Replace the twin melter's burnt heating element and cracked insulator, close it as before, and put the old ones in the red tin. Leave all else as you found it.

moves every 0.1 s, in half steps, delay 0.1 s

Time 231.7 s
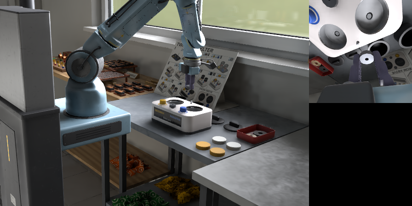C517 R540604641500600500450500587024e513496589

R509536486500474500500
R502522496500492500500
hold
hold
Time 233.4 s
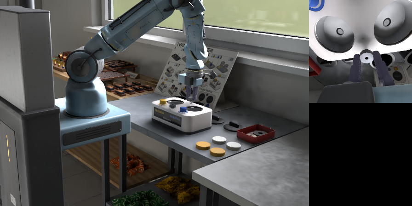C517 R541613638500600501434500575024e520504586

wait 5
R500502500
R500504500
hold
hold
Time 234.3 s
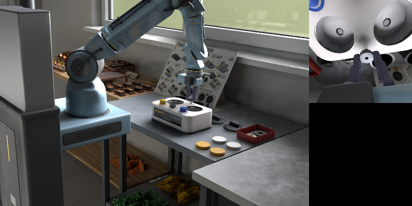C517 R541613638500600500434500575024e519504586

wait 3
R502504500
R500504498
hold
R498504498
R498504500
hold
R498504502
hold
R500504504
R502504502
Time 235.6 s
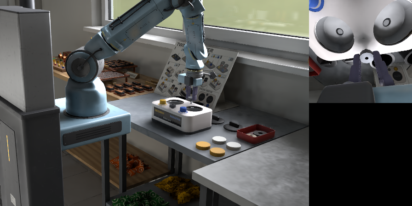C517 R541613638500600500434500576024e519504586

R504504502
R504504500
R504504496
R500500498
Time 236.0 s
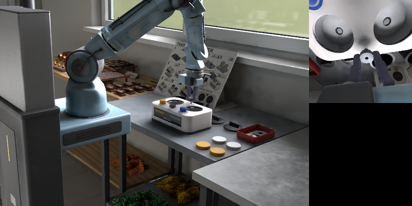C517 R542614638500600500434500576024e520504586

R498502498
R500504500
R500504500
R500504500
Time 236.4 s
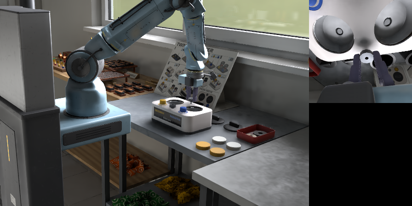C517 R542615638500600500434500576024e520504586

R500504500
R500504500
R500504500
R500504500
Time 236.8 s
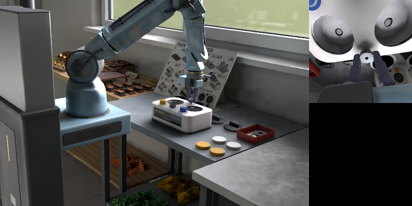C517 R542615638500600500435500576024e520505587

R500504498
R500506498
R500508500
R500506500
hold
R500504500
hold
R500504500500500502500
R500500500500500500500
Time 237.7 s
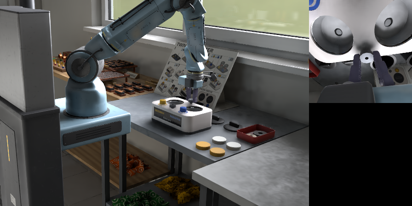C517 R542616638500600500434500576024e521505587

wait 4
R500502500
R500506500
R500508500
hold
R500500500
hold
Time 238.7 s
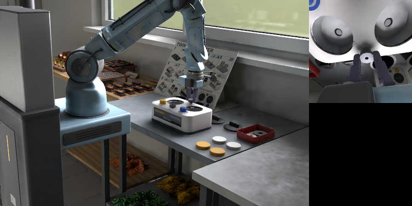C517 R542616638500600500435500576024e521505587

hold
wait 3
R496502498500544500500e480474539
R492502496500590500500e467462560
R490502496500608500500e468470552
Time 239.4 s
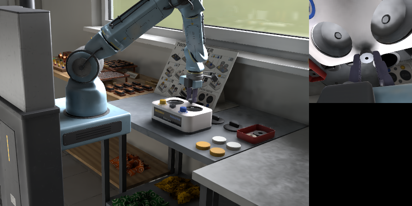C517 R541616638500600500453500588024e519503590

R490502498500610500500
R488502503500614500500
R488502505500616500500
R490502506500616502500
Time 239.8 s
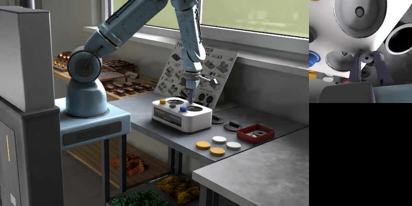C517 R539616638500600500534500594024e513497600

R492502508500618502500
R495502512500618500500
R497502512500620500500
R499502514500616502500
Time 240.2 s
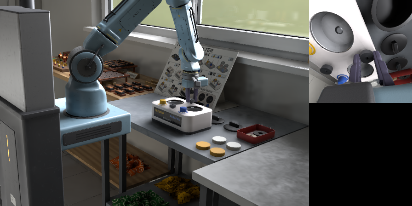C517 R537616640500600500597500523024e506494612

R503502514500618502500
R505502514502618502500
R509504512502618500500
R511504512500618502500
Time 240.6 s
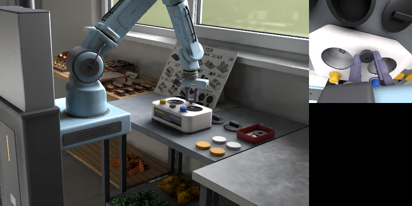C517 R537616642500600500579500439024e502494621

R512504509500616502500
R514504505502616500500
R514504503502618500500
R514504501502618502500
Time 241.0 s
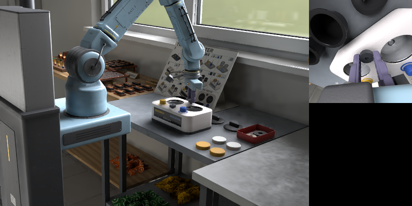C517 R539616643500600500503500400024e498495630

R514504497502618502500
R514504495502620502500
R512504493502618500500
R510504490500618500500
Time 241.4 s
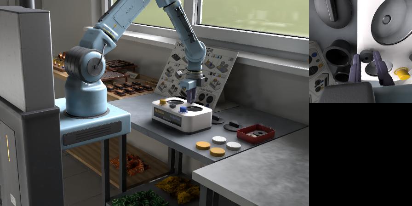C517 R542616642500600500425500434024e494498638

R508504490500618502500
R505504488502618502500
R503504488502618500500
R499504488500618500500
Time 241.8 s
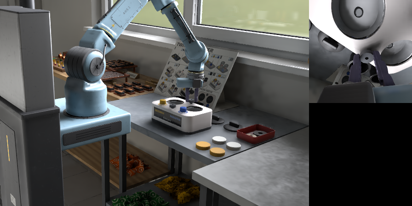C517 R543616640500600500400500506024e491501645

R497504488500616502500
R496504490500618502500
R494504492500618502500
R492504494500618500500
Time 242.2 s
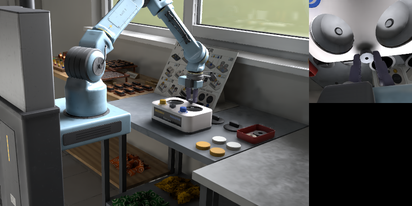C517 R542616638500600500440500580024e486507655

R492504496500618500500
R494504498500584500500
R498504500500536500500
R502504500
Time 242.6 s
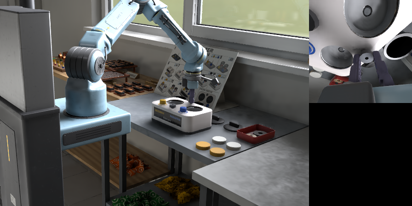C517 R540616637500600500506500600024e481514664

hold
R502504500500500500510
R504506500
R504508500
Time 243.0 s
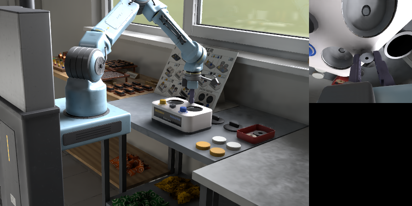C517 R540616637500600500507500600029e480515664

R506506500500464500500
R510504500500416500500
R514502501500388500500
R516500505500380500500
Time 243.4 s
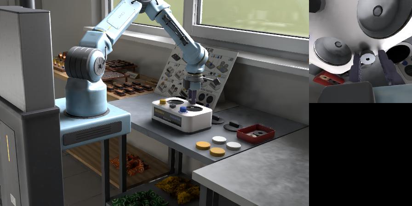C517 R542617637500600500467500595034e483513661

R514498509500380500500
R511498514500380500500
R505498516500380498500
R503500516500382500500
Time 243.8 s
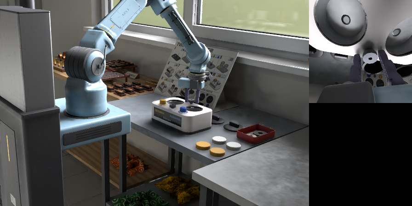C517 R544617639500600500406500533034e490506651

R499500516500380500500
R495500516500380500500
R491500514500380500500
R491498512500380500500
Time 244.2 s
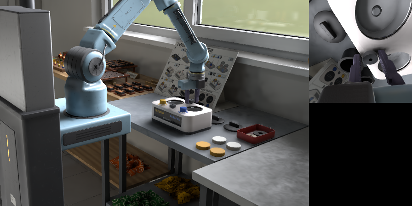C517 R544617643500600500416500446034e494501642

R486500509500382498500
R484500507500382498500
R484500503500380500500
R484500499500382500500
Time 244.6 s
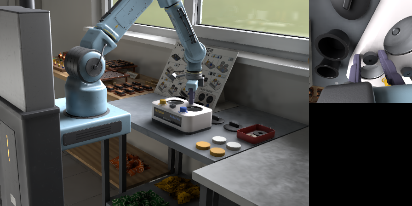C517 R541617645500600500489500401034e498497633

R484500495500382500500
R484500493500384498500
R485500489500380498500
R491500486500382498500
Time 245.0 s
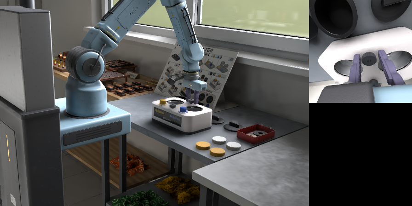C517 R537617644500600500571500429034e501495624

R495500484500382500500
R497500484500382500500
R501500484500382500500
R503500484500380498500
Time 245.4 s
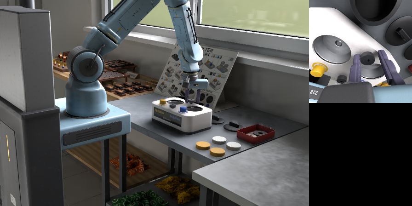C517 R536617640500600500599500511034e506495615

R507500486500380498500
R511500487500380500500
R516500491500384500500
R518500495500388500500
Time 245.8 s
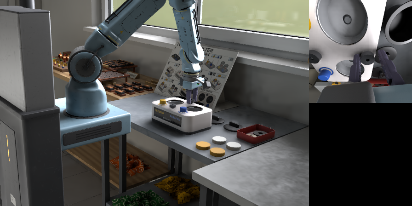C517 R538617638500600500553500585034e511496604

R512500499500418500500
R506502504500462500484
R498502506500520500500
R492502506500576500500
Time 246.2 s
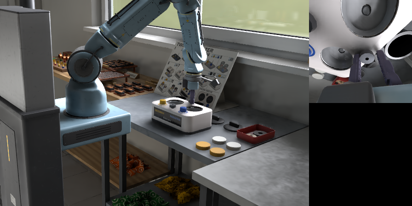C517 R540617637500600500509500600027e515499598

R488502509502608500500
R489502513502620500500
R491502514500622500491
R495502518500624500500
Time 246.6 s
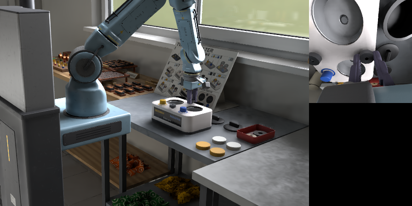C517 R538617638500600500576500565024e511497605

R497502520502624500500
R501502520502622500500
R505502522502624500500
R509502522502622500500
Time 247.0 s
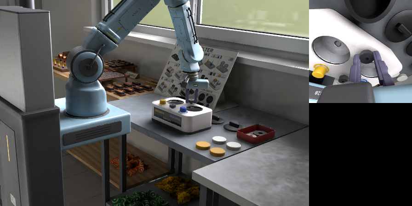C517 R537617640500600500598500481024e506495615

R513502519502622500500
R517502517502622500500
R519502515502622500500
R521502511502622500500
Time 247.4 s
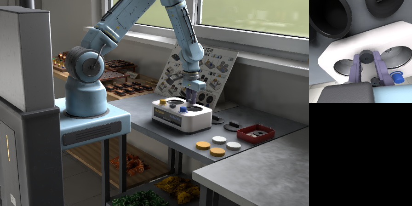C517 R538617643500600499546500411024e501495624

R522502507502622500500
R524502503502624500500
R522502499502622500500
R522502495500620498500
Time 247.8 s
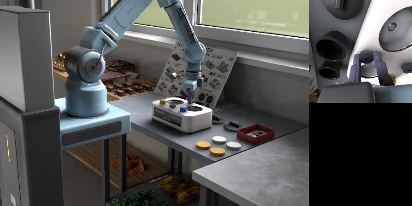C517 R540617643499600500460499409024e498497633

R520502491500624498500
R516502489500622498500e480522549
R513502487500622500500e478524551
R509502486500622500500
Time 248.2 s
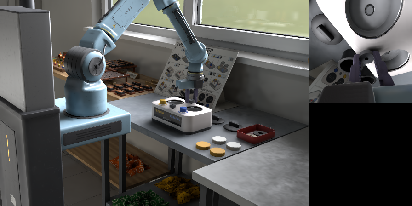C517 R542617642499600500403499475024e493500642

R505502486500622500500
R501502486500624500500
R497502486500624500500
R495502488500624500500
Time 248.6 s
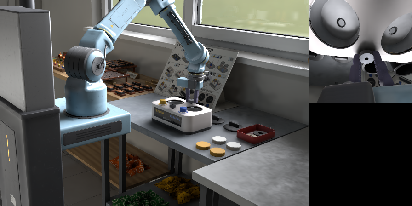C517 R542617639500600501427500568024e487507654

R492502490500624502500
R490502494500622502500
R492502498500598500500
R496502500500550500500
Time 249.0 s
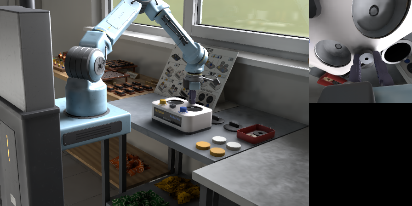C517 R540617637500600500494500600024e483513662

hold
hold
R500502500500502500510
R502502500500494500500
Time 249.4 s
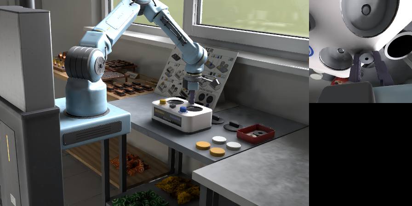C517 R540617637500600500506500600024e481515664

R506502498500454500500
R512500499500408498500
R516498503500386498500
R516498507500382498500
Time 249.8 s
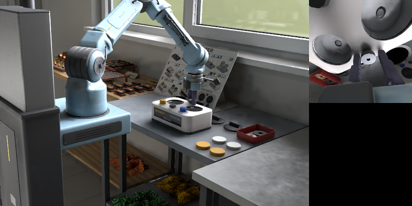C517 R542617637500600500461500592034e484512660

R513500511500382498500
R509500514500380500500
R505498516500380500500
R503498516500382498500
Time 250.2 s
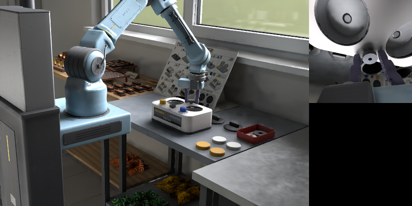C517 R544617640500600500401500516034e491504648

R499498516500382498500
R495500516498380500500
R491500514498382500500
R489500513500382500500
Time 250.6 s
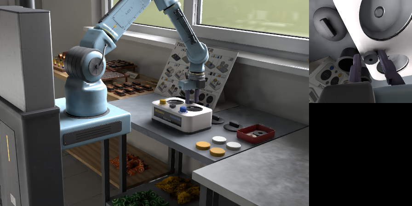C517 R544617643500600500419500441034e494501642

R484500509500380500500
R484500505500382498500
R482500501500380498500
R484500497500382500500
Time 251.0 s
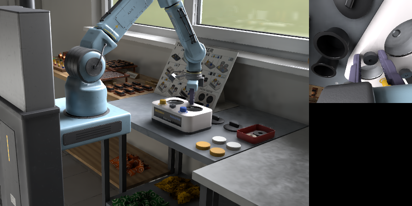C517 R540617645500600500507500400034e499497631

R486500495500382500500
R486500493500382500500
R487500489500380500500
R491500486500382498500
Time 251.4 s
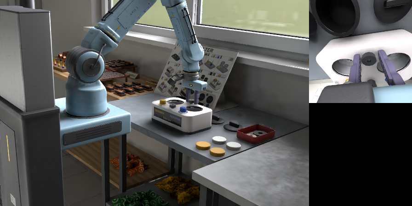C517 R537617644500600500576500435034e502495624

R495500484500382498500
R497500484500380500500
R501500484500382500500
R505500484500382500500
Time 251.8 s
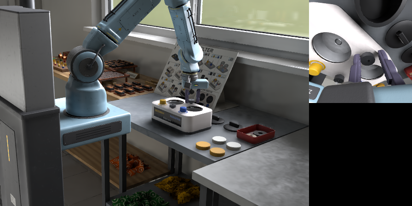C517 R536617640500600500598500519034e506495614

R509500486500382500500
R513500487500384498500
R516500491500386498500
R516500497500392500500
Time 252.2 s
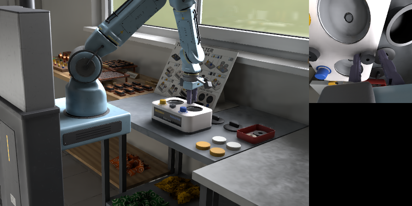C517 R538617637500600500538500592034e513497602

R512502501500428500500
R504502504500480500484
R496502506502538500500
R490500508502588500500
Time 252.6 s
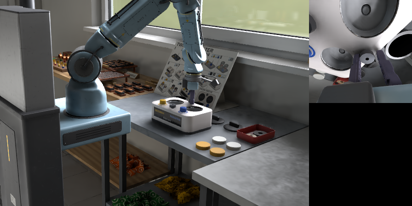C517 R540617637500600500519500598026e514499599

R488500511500614500500
R491500512500620500500
R495500514502622500500
R497500518502624500492
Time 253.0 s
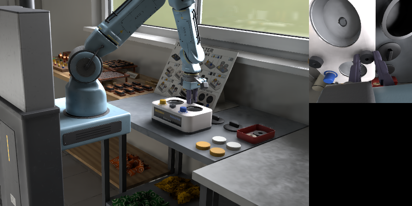C517 R538617638500600500580500560024e511496606

R499500518502622500500
R503500520500622500500
R507500520500622500500
R511500520502624500500
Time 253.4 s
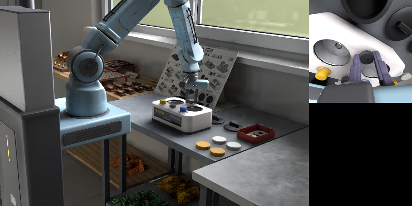C517 R537617641500600499596500474024e506495616

R513500517502622500500
R517500515502622500500
R519500511502620500500
R520500509502622500500
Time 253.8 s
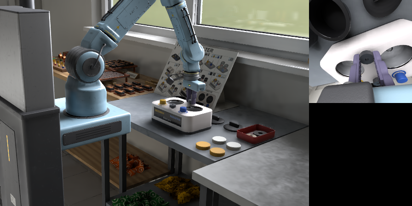C517 R538617643499600500530500405024e501496627

R520502505500624500500
R520502501500624500500
R520502497500622498500
R518502495500622498500
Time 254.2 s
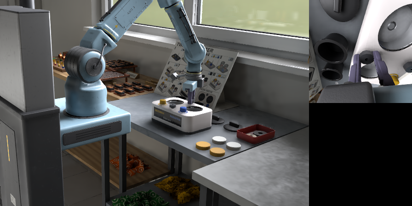C517 R541617643499600500444499417024e497498636

R516502491500624500500
R514502489500622500500
R509502488500622500500
R507502488500624500500
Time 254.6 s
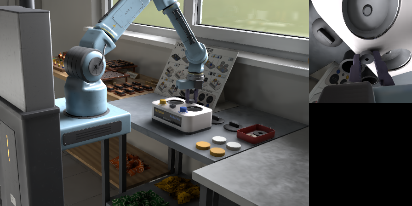C517 R543617641499600500400499492024e493502645

R503502486500624500500
R499502488500624500500
R497502488500622500500
R496502490500624500500
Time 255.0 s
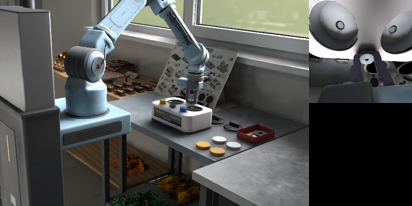C517 R542617639500600501424500565024e489506652

R492502494500624502500
R492502496500620502500
R494502500500584500500
R500502500500536498500
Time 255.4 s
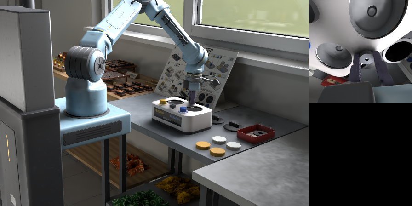C517 R540617637500600500503500600024e482514663

R502502502
hold
R502502502500504498510
R502502500
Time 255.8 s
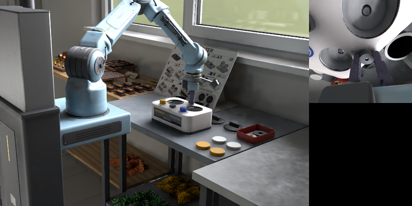C517 R540617637500600500506500600024e482515663

R502502498500498500500
R506500500500460500500
R512498499500414498500
R516498501500390498500
